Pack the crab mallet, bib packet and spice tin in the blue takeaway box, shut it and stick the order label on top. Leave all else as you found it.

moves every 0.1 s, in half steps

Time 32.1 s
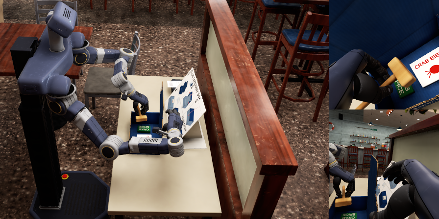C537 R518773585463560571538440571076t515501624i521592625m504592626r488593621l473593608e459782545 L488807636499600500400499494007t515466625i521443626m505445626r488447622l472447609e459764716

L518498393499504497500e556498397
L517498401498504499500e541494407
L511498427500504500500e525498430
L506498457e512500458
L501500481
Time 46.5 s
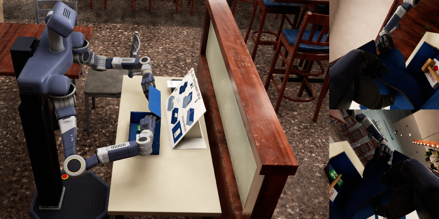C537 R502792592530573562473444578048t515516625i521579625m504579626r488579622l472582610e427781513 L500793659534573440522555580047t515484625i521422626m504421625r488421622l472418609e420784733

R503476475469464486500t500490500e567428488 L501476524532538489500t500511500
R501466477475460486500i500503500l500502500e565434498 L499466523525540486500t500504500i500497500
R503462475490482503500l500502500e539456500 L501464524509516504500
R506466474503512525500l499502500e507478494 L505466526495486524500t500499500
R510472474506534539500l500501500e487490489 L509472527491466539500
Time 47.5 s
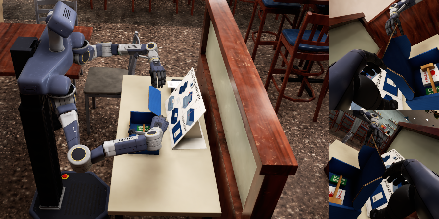C537 R509782578500585553527449582066t515506624i521587625m504587625r488588622l473590609e432762506 L506782673503585448467550580066t515494624i521413626m504413625r488412622l472410609e426766742

R520504493500546554500 L520506510496454554500e495466513
R514504492499534540500 L512504507499466540500e501470509
R506504496498520523500 L506502502500482522500e502482505
L500500500500494506500
R497498501500500500500
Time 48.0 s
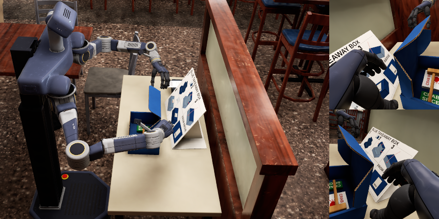C537 R512783577487583554562465570066t515506625i521587625m504587625r488588622l473590609e432755504 L509783675491583445434536566066t515494624i521413626m504413625r488412622l472410609e425760744

hold
hold
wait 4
Re502516505
Re502542512
Re503558519 L497498501
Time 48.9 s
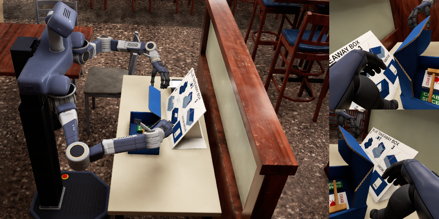C537 R512783577488583554562464570066t515506625i521587625m504587625r488588622l473590609e432759505 L509783675491583445434536566066t515494624i521413626m504413625r488412622l472410609e425760744

Re506560524
Re508558529
Re509556532
Re512554535
Re513552537
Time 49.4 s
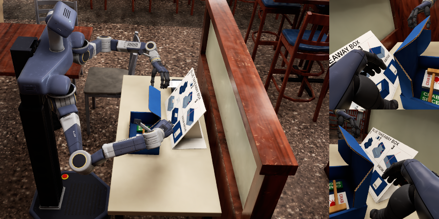C537 R512783577488583554562464570066t515506625i521587625m504587625r488588622l473590609e433775513 L509783675491583445434536566066t515494624i521413626m504413625r488412622l472410609e425760744

R497500501500502500500e511546537 L497498497499498502500
R497500507502510505500e502530522 L499498491498490506500
R498500516504518512500 L500500483496482511500
R497502525505526515500 L501502475494476515500
R496504531506530517500 L502504468493472517500
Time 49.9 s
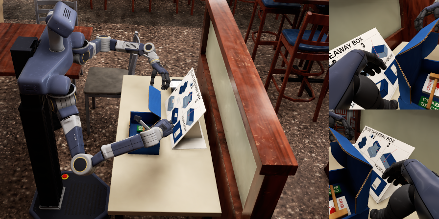C537 R512783580488581557573468560066t515506625i521587625m504587625r488588622l473590609e432783518 L509783671491581442424532556066t515494624i521413626m504413625r488412622l472410609e424759745

R499506534506528517500 L503506465493472517500
R503506536506524513500 L504506463495476513500e507476503
R502506537503518510500 L504506463496484509500e513478501
R498504538502510505500 L502506462498490506500e519484497
R492504542501504503500 L498504456e521484495
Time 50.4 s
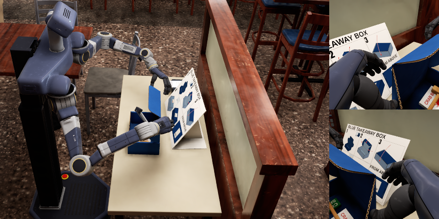C537 R513785590491577563586475543066t515506624i521587625m504587625r488588622l473590609e431786519 L511785661494577437411525539066t515494624i521413626m504413625r488412622l472410609e425754746

R489502543 L494500455
R487500538 L488500459
R485500533501500498500t501501500 L485500468498500499500t501499500
R480502522502500494500t501502500 L478502480497500497500t502498500
R474506511506496491500e476518506 L471506491497502492500
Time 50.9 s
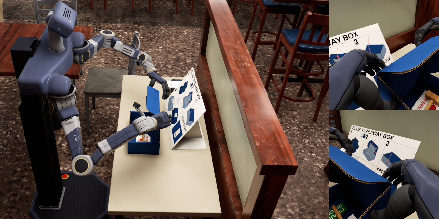C537 R510786600492577563586474543067t514505624i521587625m504587625r488588622l473590609e431789522 L508786652494577436412526539066t513494624i521413626m504413625r488412622l472410609e428751745

R464510503508492484500t502502500 L465510495494506483500
R460514499511490478500 L460512497490510477500t503499501
R460514499510490476500 L460514497491510475500e446586490
R464516499510490476500t502501500 L464516499491510475500e449580482
R468518500509492478500 L468518498492510476500t502499500e449578476
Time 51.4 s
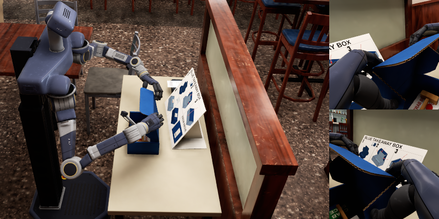C537 R500789600501572569575454547065t515507624i521587625m504587625r488588622l473590609e416800528 L499789651504572431422546543066t515493625i521412626m504413625r488412622l472410609e415770744

R470518499508492480500t502500500 L471518497494508478500t501500500r500504500l500503500
R472520500505490481500 L473520498495508481500t500496500i500503500m500502500r500506500l500505500
R474524501505488483500 L475522497496512483500t499494500
R476526501503480486500 L475526497499520487500i500504500m500502500l500502500
R477530499500474489500 L477530499500526489500t499494500i500504500m500502500r500502500l500502500
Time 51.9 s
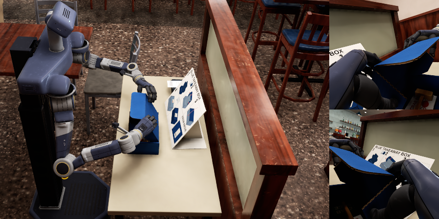C537 R493795600505567574560439552066t516507624i521588625m504587625r488588622l473590609e407807538 L492795650508567427437561549062t515491625i521413625m504415625r488418622l473415609e405787735

R475532497497472490500 L476532501502528490500t500497500m500502500r500502500l500502500
R476532495494472493500t500500501 L474532501507530492500t500499500r500502500l500502500
R476528495485472494500i500498501 L475530503515528495500t501500500i500503500e529480514
R479526494480474496500 L477528504522524498500t501501500i500502500e534468522
R481524495479478498500t500501500i500498500r500497500l500497500 L481526503523522501500e536468518
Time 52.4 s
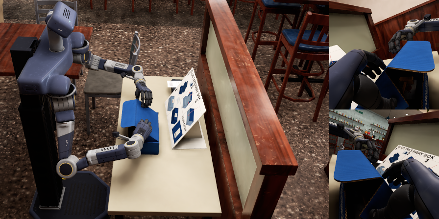C537 R487803599491574566540442571067t516506625i521588626m504587625r488588622l473590609e412804533 L485803652494574433456558568061t515491625i521413625m504416625r488420622l473418609e409786735

R487520495480482501500t500506500i500496500m500498500r500494500l500494500 L488520504519520501500e536472512
R500504496487490506500r500495500 L499502504511510504500t500503500i500499500m500496500r500492500l500492500
R510484497496500509500t500505500i500496500r500497500 L508484501505500510500m500496500
R520464499500510515500t499496500i500501500m500502500r500505500l500503500e526478478 L519464501500490515500i500499500
R528454500500516517500m500502500 L527452502499484519500m500499500
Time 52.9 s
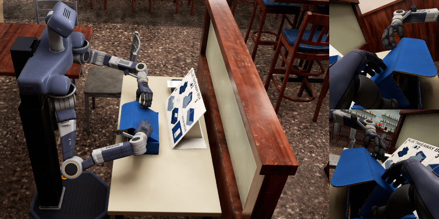C537 R488802598482579559540452578060t516510625i521586626m504586625r488583622l473585609e419799527 L486802653484579441456548576066t515493625i521412625m504412625r488412622l473411609e417779738

R535456499500518517500i500502500 L532452502500480522500
R536462501497520518500 L532458500503478520500e524458516
R530464501491520522500 L534468501504482517500e530456512
R522460500485518526500 L536482501510494508500
R513456501468512537500 L540496501520514493500
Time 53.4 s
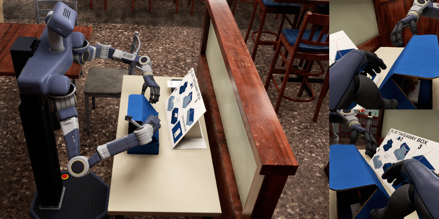C537 R496792598477578558560464572066t515506625i521587626m504587625r488588622l473587609e429789521 L495793653481578440438538569066t515494625i521412625m504412625r488412622l473411609e425769741

R507454503453506544500 L544508502530532479500
R502456505453504544500e595378482 L549518502534542473500
R498460506457506539500e580390499 L549524496537544472500e590454458
R495464507461506534500e570406514 L550532481537544472500e587456444
R494468509465506529500t500498500i500502500m500502500r500502500l500504499 L551540469535542471500e585466432
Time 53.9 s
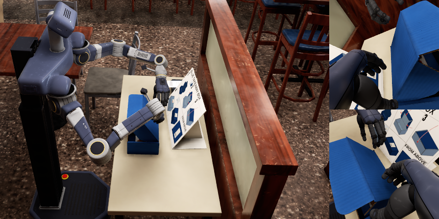C537 R496780598447581525567523570066t515506625i521587626m504587625r488588622l473587609e451760518 L510799653486596476477520595066t515494625i521412625m504412625r488412622l473411609e448757731

R494480515474510518500 L545546462528534477500e570480431
R493490529483514506500 L536550463522526483500e553494437
R490496565487516495500 L525556465516520487500e540508443
R487500598489518485500 L516556470511514489500e530514452
R485502619488516480500 L511546478507508492500
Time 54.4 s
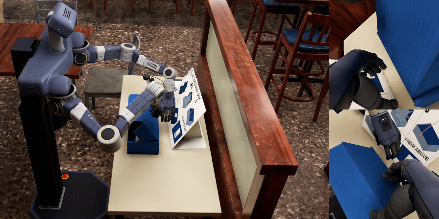C537 R495778611447583518575537555070t515504625i521589626m504589625r488589622l473591608e461749525 L520814644498600498503502600066t515494625i521412625m504412625r488412622l473411609e462756715

R486502617490514481500 L505534487504504495500
R490500586495510485500 L502518494
R494500549497506490500e520480531 L499504497501500498500
R495498519e509488516
R497498503e503500508
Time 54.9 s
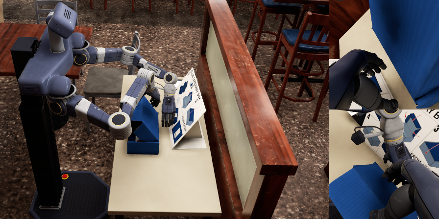C537 R493778631458589516583531547070t515504625i521589626m504589625r488589622l473591608e469743537 L521819642500600500505500600066t515494625i521412625m504412625r488412622l473411609e463758712

Re500502500
hold
R496500499 L497496501
R487506499499500497500 L489500500
R477516499497498497500 L480504501
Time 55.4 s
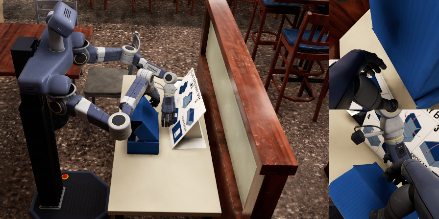C537 R492779631458589516583530547070t515504625i521589626m504589625r488589622l473591608e469743536 L521819642500600500504500600066t515494625i521412625m504412625r488412622l473411609e463758712

R470524499496498494500 L478506500500498500500
R466530499497498486500 L480504501
R467534498507498472500
R467534496520496461500 L496500500
R472538495528494455500t500501499e448560436
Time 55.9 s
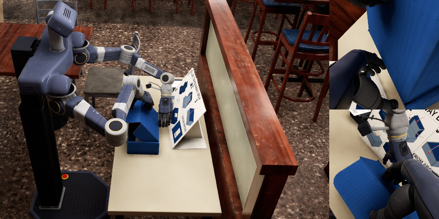C537 R486787631472594518586516549071t515503625i521589626m504589625r488589622l473591608e464749529 L517820643500600500504500600066t515494625i521412625m504412625r488412622l473411609e461759715

R476538495532492457500
R482538497530488462500
R489540500523486468500t499502500
R499542502515488474500t499503500
R506542502508490480500 L497500501
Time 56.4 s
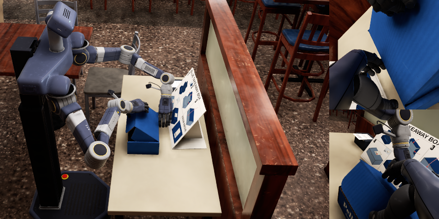C537 R482798631504591542577471556072t516502624i521589626m504589625r488589622l473591608e446769517 L517820642500600500504500600066t515494625i521412625m504412625r488412622l473411609e461759715

R507538503500494483500t498504500
R508534501495498485500
R506530502492502486500t497505501
R503526499492504486500
R497522497496504483500t496505501
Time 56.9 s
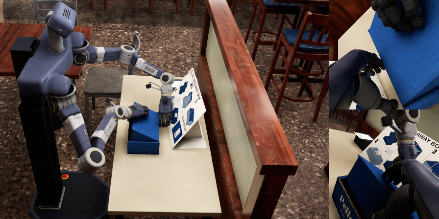C537 R483806632515591540571462559072t517503624i521590626m504589625r488589622l473591608e440779519 L517820642500600500503500600066t515494625i521412625m504412625r488412622l473411609e461759715

R490520498497504481500t496506500 Li501501500
R481514499489510485500
R477510499479516494500t499504500i500498500m500499500r500495500l500495501
R478510502475518503500t500505500i500493500m500497499
R481514503477518508500m500495500
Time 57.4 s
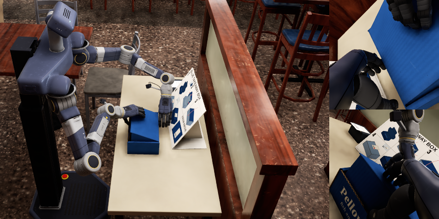C537 R479810631527593526574463556070t516506625i521593625m504591625r488586622l473587609e436791527 L517820642500600500504500600066t515494625i521413625m504412625r488412622l473411609e461759715

R485520500482514512500
R488524497487510512500i500497500m500498500 Li500499500
R493526497492506510500t499495500i500500501m500501500r500505500l500502500e512500513
R494524498496504509500i500501500
R499522497i500501500
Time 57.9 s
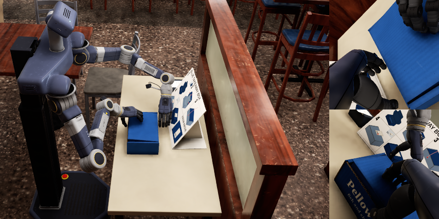C537 R476815631520597515582475552069t515506625i521589626m504590625r488588622l473588609e439794534 L517820642500600500504500600066t515494625i521413625m504412625r488412622l473411609e461759715

R501520498500500504500
R501514498m500499500
R498510499499500502500
R498508499
Rm500498501
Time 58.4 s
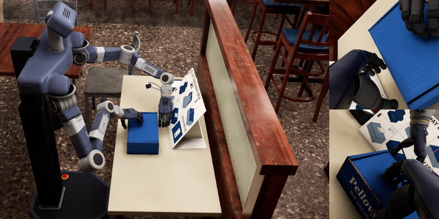C537 R476818631519597515582476552071t515505625i521589625m504591624r488589622l473588609e438794533 L517820642500600500504500600066t515494625i521412625m504412625r488412622l473411609e461759715

hold
Rm500497502
hold
Rm499497502
L500500500
Rm500497501
Rm500496501 L500498500
R501508498
hold
Ri500499500r500499500l499501500 Lt500501500i500501500m500501500
R497500497t500503500i500498500m500498500r500498500 L500490504t500492500i500510500m500509500r500509500l499507500
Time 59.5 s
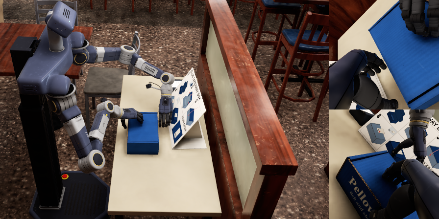C537 R476818631519597515582475552070t515505625i521589625m504590626r488589622l473589609e438794533 L517820642500600500504500600066t515494625i521413625m504412625r488412622l473411609e461759715

R496486494t500507500i500496500 L499476513t500490500i500512500m500512500r500511500l499510500
R500462485496498505500t501512500i500494500m500496499r500499500 L500456528498496499500t500490500i500512500m500512500r500512500l500509499e490478524
R503440471495492507500t500499500i500499500m500499500 L499436547493492495500t500490500i500512500m500512500r500512500l500509499e476474544
R515446456490486509500i500502500 L496432576485478490500t500490500i500505500m500505500r500506500l500505500e443492574
R530468441484478513500 L490444601472462483500t500491500i500505500m500505500r500506500l500505500e401518599
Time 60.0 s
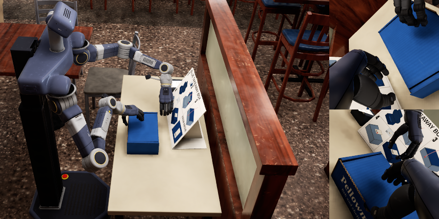C537 R478808624513598511580482558063t515509625i521586625m504587625r488588622l472590609e443787529 L518807653504600495495506600034t515479625i521430625m504430625r488429622l473426609e454755726

R539482434481474516500 L486466617465452480500t500498499i499503500l500504500e369544597
R542486433481474516500 L485482621463450479500t500495498i499506499m500505499l500504500e356564572
R542490431481474516500 L487500620464448477500t500497500i500501500m500501500e355582540
R543492429481474516500 L487516620464448477500t500493499i500502499e357596508
R542490431483474517500 L486526617464448477500t500501500i500499500m500500501e369602478
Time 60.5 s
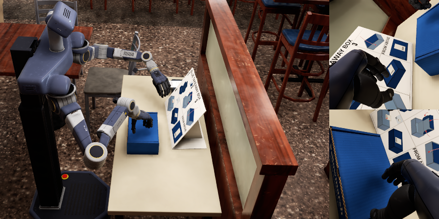C537 R489804605498600494564506577066t515507625i521587625m504587626r488588622l472590609e446767516 L516804685534589470456543579023t515472624i521434625m504433625r488432622l473430609e415774742

R540490432483474517500 L484530616464448477500t500502500i500499500e385600453
R533492442483476515500 L484530616465448480500i500498501e406594433
R522494459487482510500 L487530615465448480500e431586419
R511496477493490506500 L488532613464450477500m500499499e455576413
R504498491 L486532613464450477500e475564415
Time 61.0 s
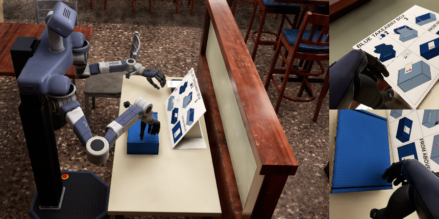C537 R497802591489597481547522585066t515507625i521587625m504587626r488588622l472590609e449759515 L513811717567567467441574532025t515473624i521433626m504433626r488432622l473430609e392799723

L496532602469454481500e500548429
R498500499 L512534584474460483500e523532453
L524530554483474489500
L529522524493488495500
L521512506
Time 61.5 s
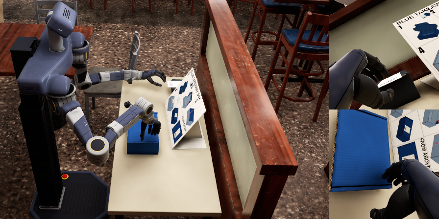C537 R497802591489597481547522585066t515507625i521587625m504587626r488588622l472590609e449759515 L518819737583551478447585498026t515473624i521433626m504432625r488432622l473430609e396806712

hold
L499498497500500500500
L499496497
hold
L509498499
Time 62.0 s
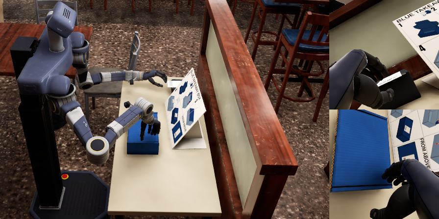C537 R497802591489597481547522585066t515507625i521587625m504587626r488588622l472590609e449759515 L519819737583551478447585497026t515473624i521433626m504432625r488432622l473430609e398806712

L526498499
L536498501
L536500501
L525500501e530498501
L509498499e517502496
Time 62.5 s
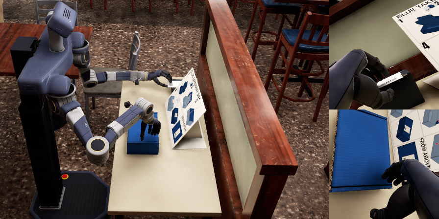C537 R497802591489597481547522585066t515507625i521587625m504587626r488588622l472590609e449759515 L527820737583551478447585498026t515473624i521433626m504432625r488432622l473430609e405805715

hold
Li500502500r500502500l500501500
L498498499t500496501i500506500m500504501r500506500l500505500
Li500506500
Lt500496500i500506500m500505500r500506499l500505500
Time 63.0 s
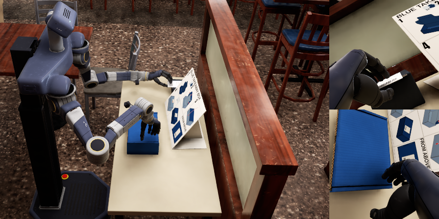C537 R497802591489597481547522585066t515507625i521587625m504587626r488588622l472590609e449759515 L528820737583551478447585497020t515471625i521437626m504435626r488437622l473434609e405805714

Lt500494500i500506500m500506500r500506499l500505500
Lt500494500i500506500m500506500r500506500l500505500
Lt500495500i500507500m500505500l500505500
Lt500494500i500507500m500506500r500505500l500505500
Lt500494500m500506500r500505500l500505500
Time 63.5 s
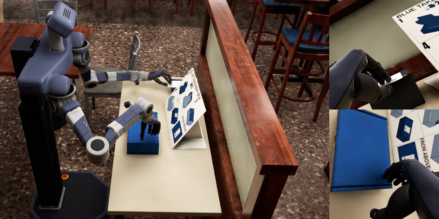C537 R497802591489597481547522585066t515507625i521587625m504587626r488588622l472590609e449759515 L528820737583551478447585497004t515464625i521446626m504443626r488444622l473442609e405805714

Lt500494499m500506499r500501500l500505500
Lt500495498i500504498m500502498r500502499l500508500
Lt501491497i500506498m500503498r500503499
Lt501488496i499508497m501504498r500503499
Lt501487496i499509497m501505498
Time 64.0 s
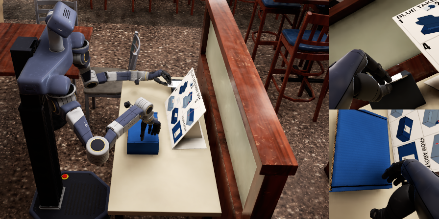C537 R497802591489597481547522585066t515507625i521587625m504587626r488588622l472590609e449759515 L528819737583551478447585498000t515462625i521448626m504445626r487445622l473451609e405805714

Lr501504498
Lt501489496
hold
Lr500503499
Le505502493
Le512508481
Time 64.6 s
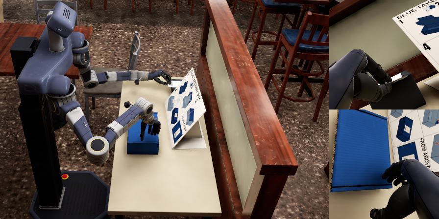C537 R497802591489597481547522585066t515507625i521587625m504587626r488588622l472590609e449759515 L528819737583551478448585498000t515461624i521448626m505445626r487446622l473451609e406805714

Re501508503 Le515512474
L498504499e517512474
Le517512474
Le519510473
Le519508473
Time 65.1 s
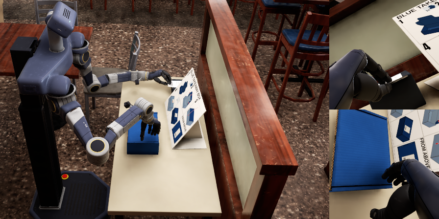C537 R497802591489597481547522585066t515507625i521587625m504587626r488588622l472590609e449760515 L528819737583551478448585498000t515461624i521448626m505445626r487446622l473451609e410808707

Le518506475
Le520506478
Le520504478
Le520504478
Lt501490497r501504498e521504478
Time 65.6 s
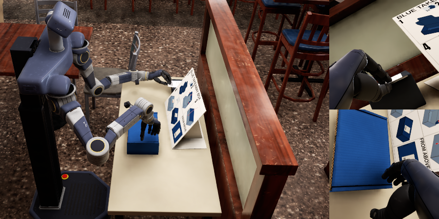C537 R497802591489597481547522585066t515507625i521587625m504587626r488588622l472590609e449760515 L528819737583551478448585498000t515461624i521448626m505445626r487446622l473451609e415810700

Le521502478
L496496500
L492480499
L486460499499500502500
L479438498499500504500t502490497i499510497r500501500
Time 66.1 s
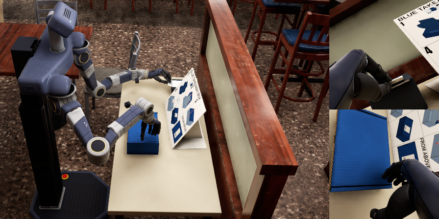C537 R498803591489597481547523585066t515507625i521587625m504587626r488588622l472590609e449760515 L527816737583551478447585498000t515460624i521449626m505447625r488448621l473451609e416810697

L473420498499500508500t502492497i499508497r500499501
L469406496500500515500t502493498i499507497
L467406480498500521500i499505498
L467416453498500521500t502490497
L471440422499500519500t502490497
